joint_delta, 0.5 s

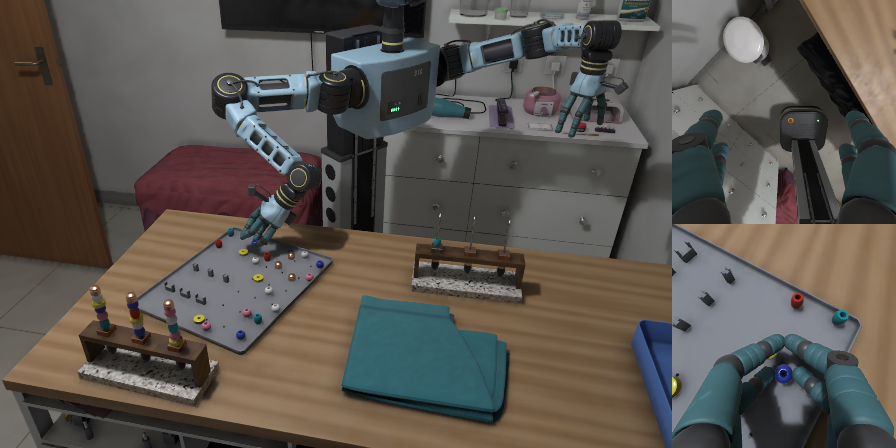R joints 77 119 -108 131 -131 96 53, 150 -569 892, -37 -54 -76, -83 56 0, 0, tips 19 -6 132, 19 8 132, -19 16 131, -19 -17 132. L joints 113 27 -95 63 -74 104 -54, 562 184 1139, 0 0 -100, 0 -100 0, 112, tips 19 66 131, 19 -66 131, -19 -66 131, -19 66 131. Torso joints 697. Base. Camera 1225 -1138 1657, -67 53 -52, 62 78 0

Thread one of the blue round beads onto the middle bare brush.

R557427645566631565329500t500502498i500496497m500492498r500507498 L502498501495501503498500 T497 B500500500
